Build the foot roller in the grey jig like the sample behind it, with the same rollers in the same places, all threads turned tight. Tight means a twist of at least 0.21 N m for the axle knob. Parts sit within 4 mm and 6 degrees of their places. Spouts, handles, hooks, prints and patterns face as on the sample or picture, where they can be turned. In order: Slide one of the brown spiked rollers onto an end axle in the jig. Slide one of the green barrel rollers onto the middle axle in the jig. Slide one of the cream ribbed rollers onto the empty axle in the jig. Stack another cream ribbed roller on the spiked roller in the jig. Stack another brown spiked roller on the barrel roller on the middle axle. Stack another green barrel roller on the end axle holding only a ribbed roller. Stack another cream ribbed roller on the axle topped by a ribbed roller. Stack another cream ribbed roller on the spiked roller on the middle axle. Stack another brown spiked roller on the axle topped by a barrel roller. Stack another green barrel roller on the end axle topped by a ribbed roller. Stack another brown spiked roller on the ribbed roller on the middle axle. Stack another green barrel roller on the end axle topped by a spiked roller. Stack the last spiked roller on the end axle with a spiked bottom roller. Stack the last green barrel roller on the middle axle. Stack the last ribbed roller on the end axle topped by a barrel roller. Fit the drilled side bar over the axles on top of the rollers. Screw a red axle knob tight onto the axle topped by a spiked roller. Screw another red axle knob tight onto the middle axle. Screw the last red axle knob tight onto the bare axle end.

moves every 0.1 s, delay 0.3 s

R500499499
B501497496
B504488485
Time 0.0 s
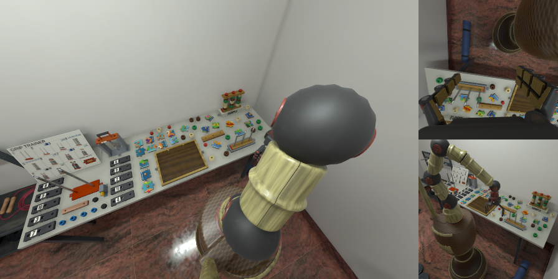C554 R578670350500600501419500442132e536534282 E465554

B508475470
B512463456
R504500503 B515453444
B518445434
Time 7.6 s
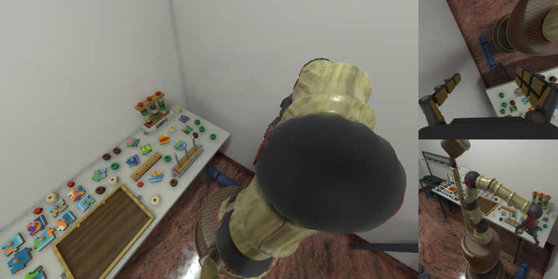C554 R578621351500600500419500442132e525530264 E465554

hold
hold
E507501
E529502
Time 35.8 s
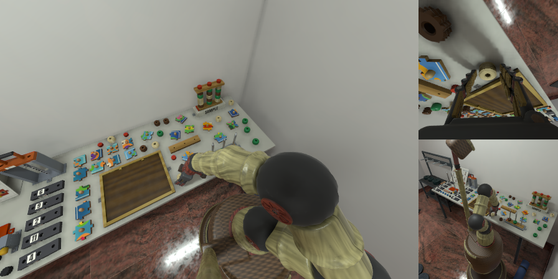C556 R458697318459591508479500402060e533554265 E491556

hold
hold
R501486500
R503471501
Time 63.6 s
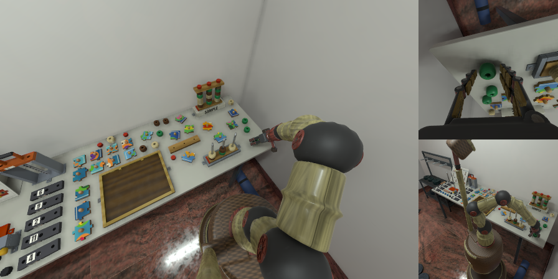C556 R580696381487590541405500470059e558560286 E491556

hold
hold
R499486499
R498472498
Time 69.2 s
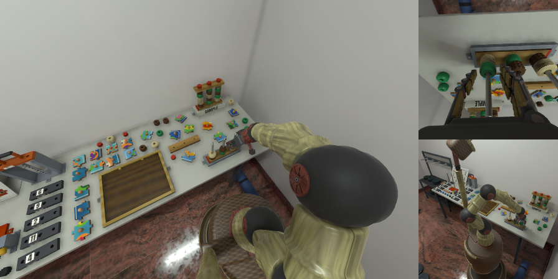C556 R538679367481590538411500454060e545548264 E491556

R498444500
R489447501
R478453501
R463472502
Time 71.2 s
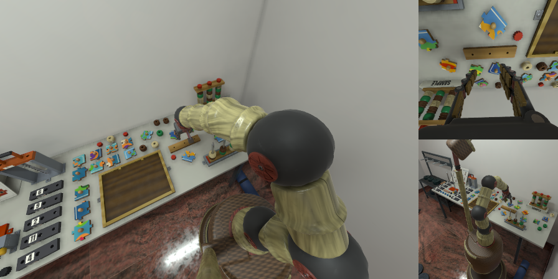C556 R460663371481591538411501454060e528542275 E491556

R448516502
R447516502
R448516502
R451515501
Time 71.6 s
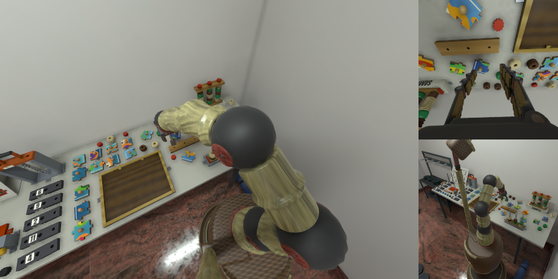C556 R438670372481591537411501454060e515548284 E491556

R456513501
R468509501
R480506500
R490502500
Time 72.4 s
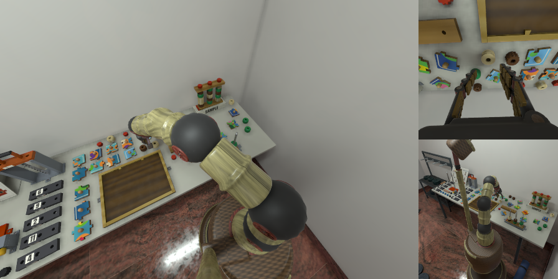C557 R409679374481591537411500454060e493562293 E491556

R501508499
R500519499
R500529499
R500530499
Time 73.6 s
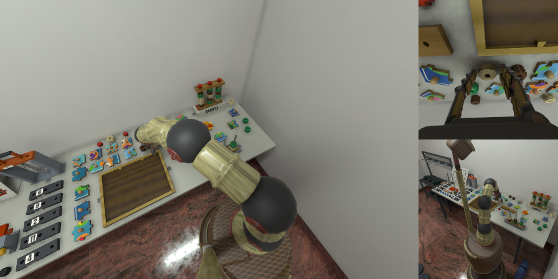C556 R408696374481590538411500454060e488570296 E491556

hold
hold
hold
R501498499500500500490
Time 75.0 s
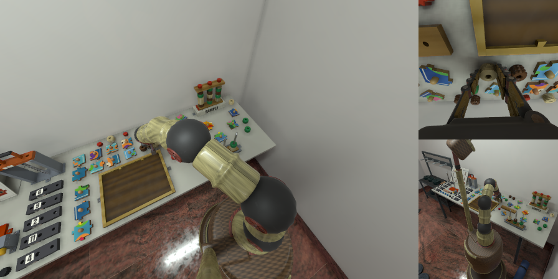C557 R408695374481591538411500454042e488570296 E491556

R532458492
R541465489
R546472488
R547473488
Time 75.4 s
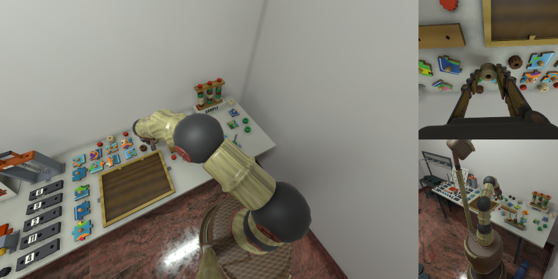C557 R414679372480590538411500454042e495561292 E491556

R548475487
R549475487
R549475488
R548474488
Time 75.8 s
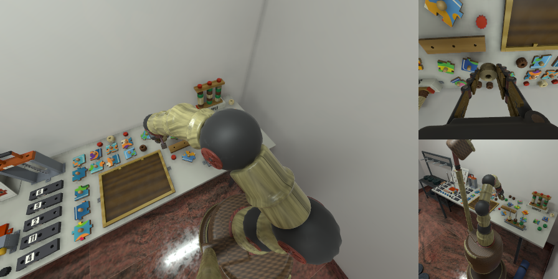C556 R432668368480590538411500454042e510550284 E491556

R548474488
R548474487
R549474487
R549475487
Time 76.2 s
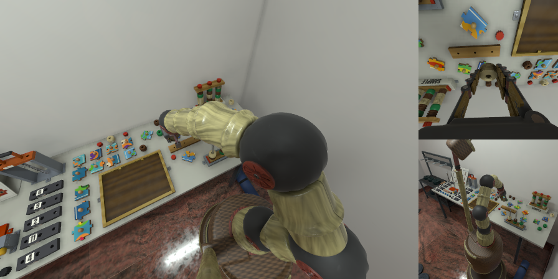C556 R451658363480590538411500454042e525542273 E491556

R550477488
R551480488
R552484487
R552488486
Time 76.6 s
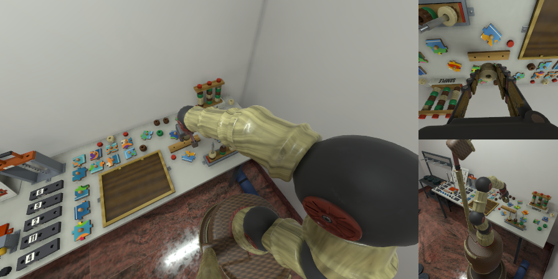C556 R470648358480590538411500454042e539537260 E491556

R550494487
R545497489
R534499492
R523500494
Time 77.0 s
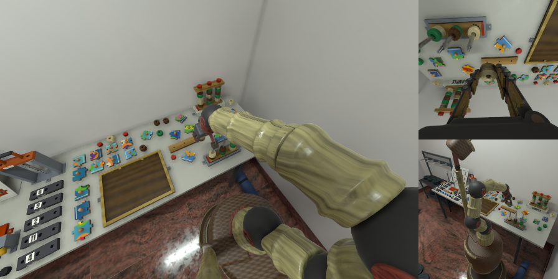C556 R491642353480590538411500453042e549535245 E491556

R514501497
R508500498
hold
hold
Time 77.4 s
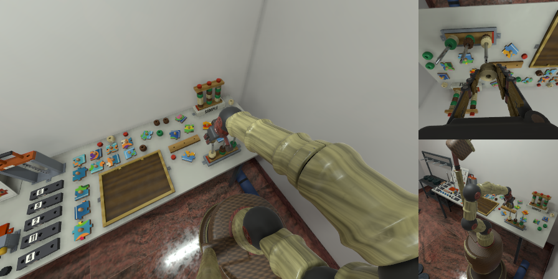C556 R503642350480590538411500454042e551536236 E491556

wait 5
R502499499
Re500512497
Re500512497
hold
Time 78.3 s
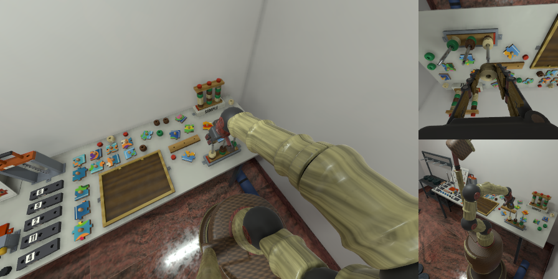C556 R504643350481590538411501454042e551537235 E491556

hold
R501506499
R501514499
R501518499
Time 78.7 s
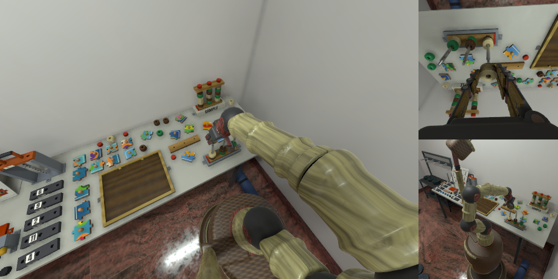C556 R505643350481590538411501454042e551539234 E491556

R501516499
R501516499
R501517499
R501521499
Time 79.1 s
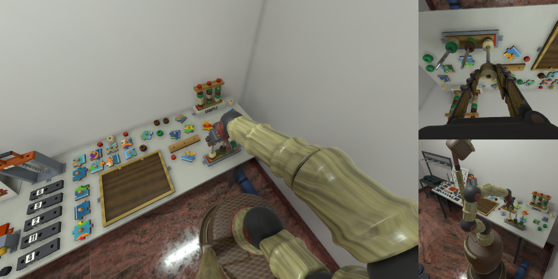C556 R505648350481590538411501454042e551539236 E491556

R501527499
R501535499
R501540498
R501535498
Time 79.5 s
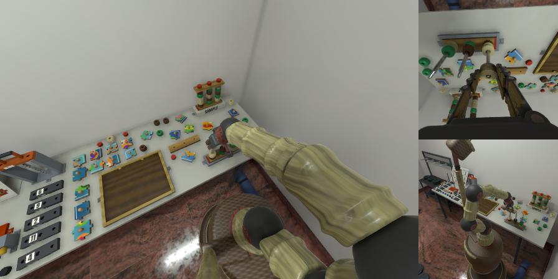C556 R505656350481590538411501454042e549540240 E491556

R501525499500500501518
R501513499
R502507499
hold
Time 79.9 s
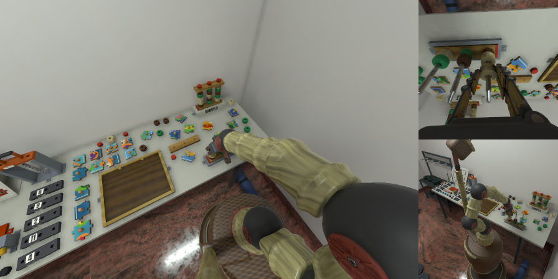C556 R504672350481591538411501454042e546542249 E491556

hold
hold
hold
hold
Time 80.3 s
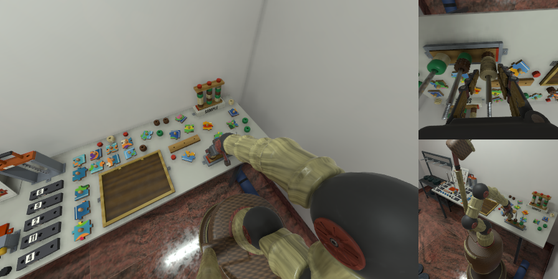C556 R505676350480590538411500454053e545543252 E491556

hold
R501485499
R501470499500500500494
R501455499
R501448500
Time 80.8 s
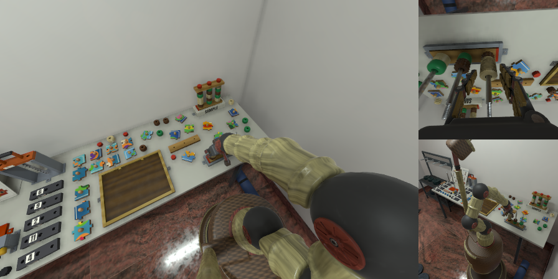C556 R505676350480591538411500454060e545543252 E491556

R502443505
R504446511
R508459526
R513475540
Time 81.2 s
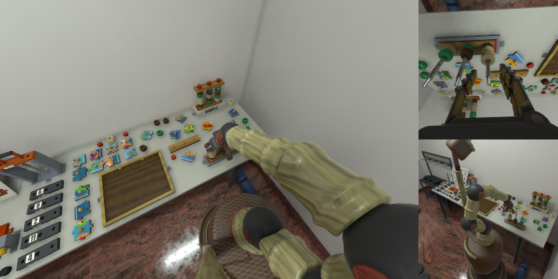C556 R505658350480590538411500454058e548540243 E491556

R516494550
R518507552
R518514551
R518515550
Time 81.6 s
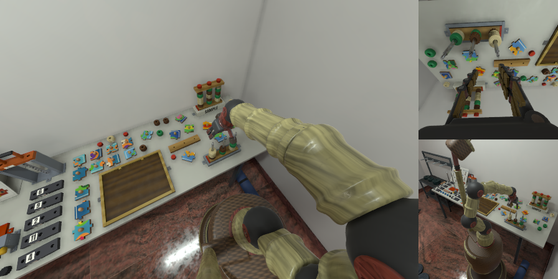C556 R508643362480591537411500454054e547537244 E491556

R518514550
R518514550
R517515551
R517515551
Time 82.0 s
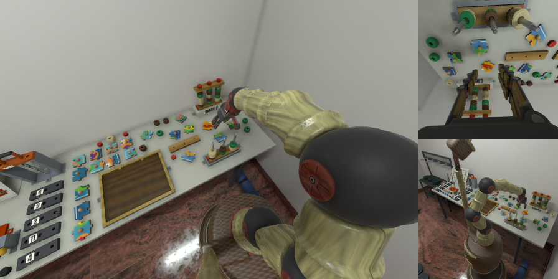C556 R515649383480591537411499454054e542537264 E491556

R517515550
R518515550
R517515551
R517514551
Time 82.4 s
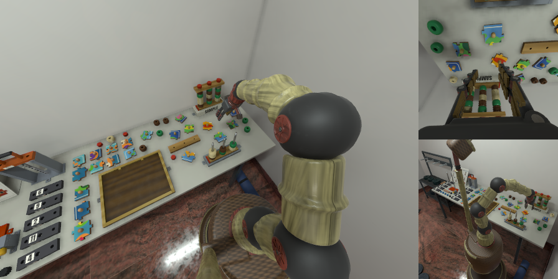C557 R522656404480591537411499454054e542542285 E491556

R517514551501500500500
R517514550
R517515551
R516515551
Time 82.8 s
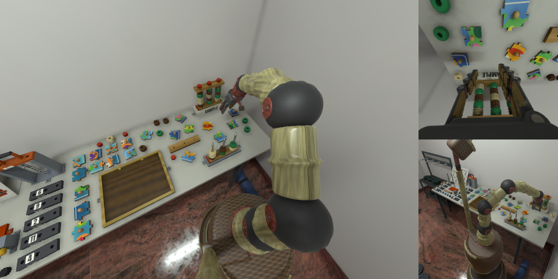C557 R528662425480591536411499454054e543550304 E491556

R517515550
R517514550
R516514550
R516514551
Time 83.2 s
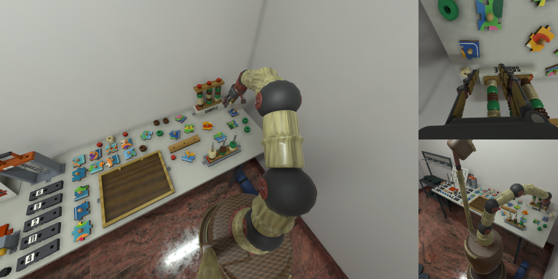C557 R535669447480591536411499453054e546562323 E491556

R515514548
R513512543
R510508531
R506504519
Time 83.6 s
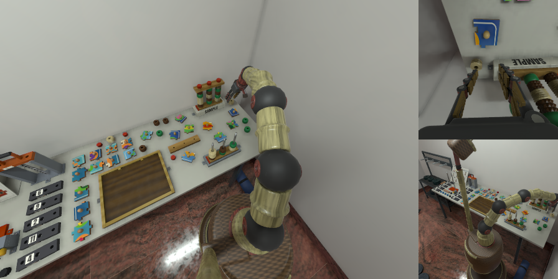C557 R542675468480591536411499453054e549578340 E491556

R503500510
R501499505
hold
hold
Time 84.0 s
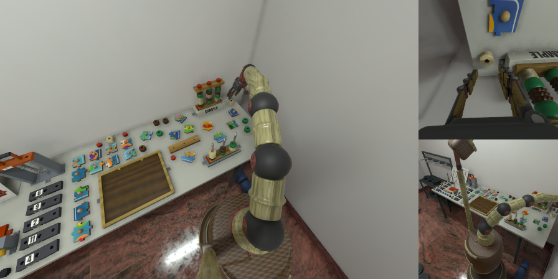C557 R546679479480591537412499453054e551593350 E491556

hold
hold
hold
hold
R498498498
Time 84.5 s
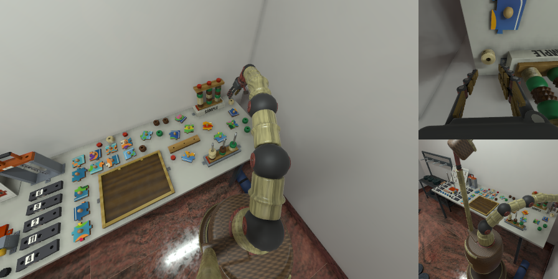C557 R546680480480591537411500454054e551595352 E491556

hold
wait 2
R499508497
R499518497
R499528497
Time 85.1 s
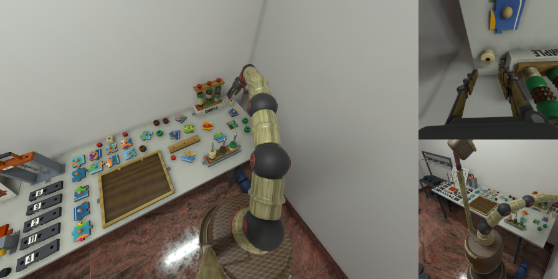C557 R546680480480591537411500454054e551595351 E491556

R500528498
R500523497
R500514498501500500480
R499507498
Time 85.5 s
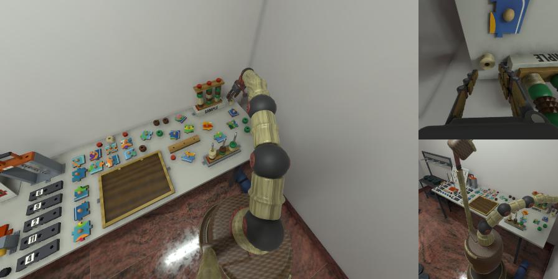C557 R545687480480591537411500454054e551598352 E491556

R499505498
Re500519504
R500499499
hold
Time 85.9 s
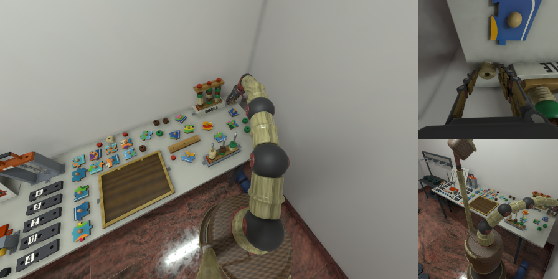C557 R545695480480591538411500454054e551601353 E491556

hold
hold
hold
R499484498
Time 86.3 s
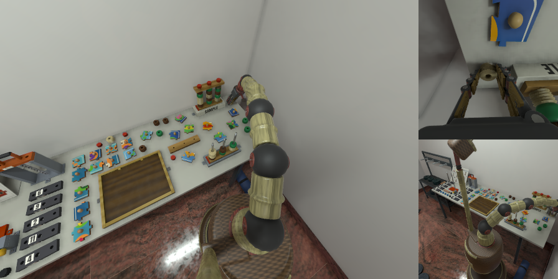C557 R545696480480591538411500454042e551603353 E491556

R499468495500500500490
R497454485
R495453472
R491460459
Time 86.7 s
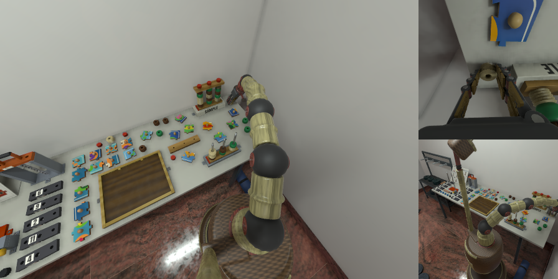C557 R545694479480591538411500454042e551602352 E491556

R489469451
R488476446e493455466
R489477446
R489477446
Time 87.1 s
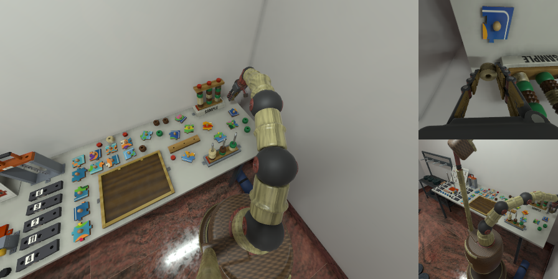C557 R544677470480590539411500454041e550583342 E491556

R489479445
R489477446
R489477446
R489477446
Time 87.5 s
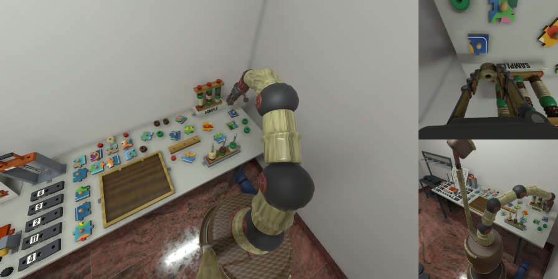C557 R539669448480590539411500454041e548565325 E491556

R489477446
R489477446
R489477446
R489478446
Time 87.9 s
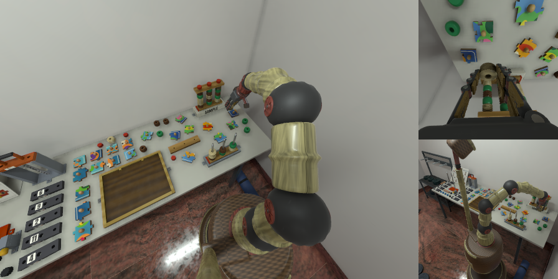C557 R535660427480590539411500454041e545552305 E491556

R489479446
R489482445
R490484444
R490488443
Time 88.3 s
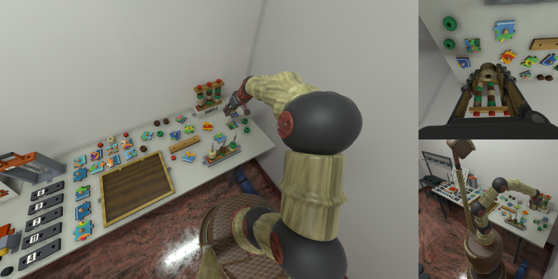C557 R530651405480590539411500454041e544542284 E491556

R489491443
R489495445
R490497449
R493499461
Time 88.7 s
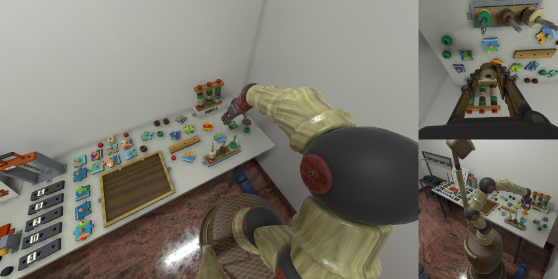C556 R526645382480590539411500454041e544538261 E491556

R496500474
R498500486
R499500492
hold
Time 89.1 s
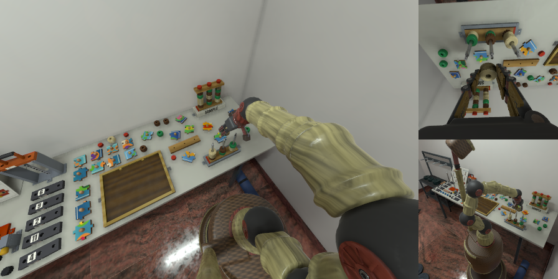C556 R522644362480590539411500454041e545538242 E491556

hold
hold
hold
hold
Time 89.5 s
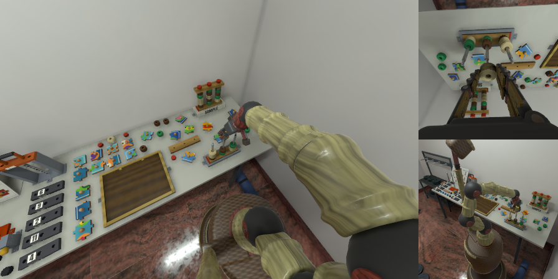C556 R521645358480591538411500454041e546538239 E491556

hold
hold
R502498500
R503498500
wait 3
R501506499
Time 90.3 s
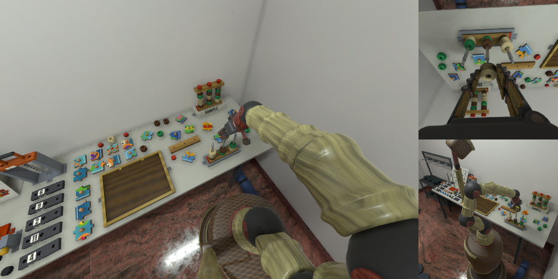C556 R521644358480591537411500454041e546538239 E491556

R502514500
R502518500
R501516499
R501515498
R501516498
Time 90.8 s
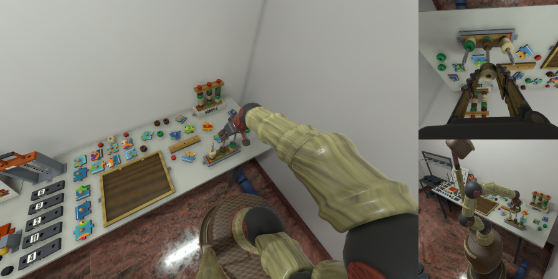C556 R521647359480591537411500454041e546538241 E491556

R501522499
R501528499
R501536499
R501539499
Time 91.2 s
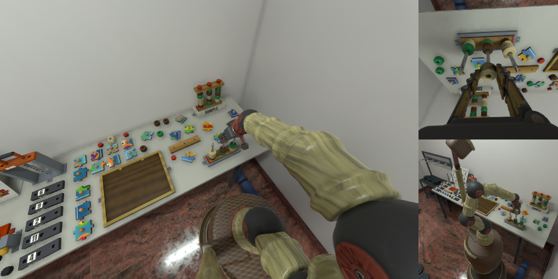C556 R521655359480591537411500454041e545539244 E491556

R501534499
R501524498500500500519
R501513498
R501507499
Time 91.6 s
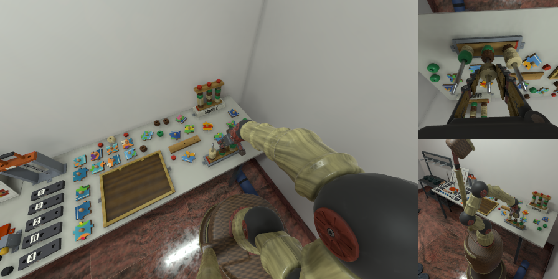C556 R521669359480591537411500454041e544542252 E491556

hold
hold
R501498499
hold
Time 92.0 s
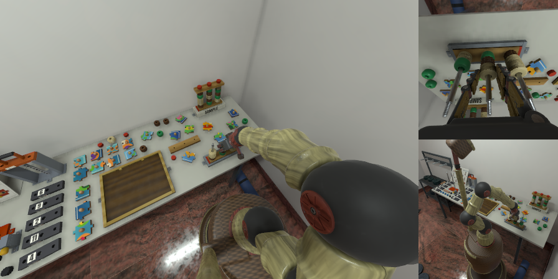C556 R521677358480591537411500454041e544544256 E491556

hold
hold
R501484500e501499489
R501468500
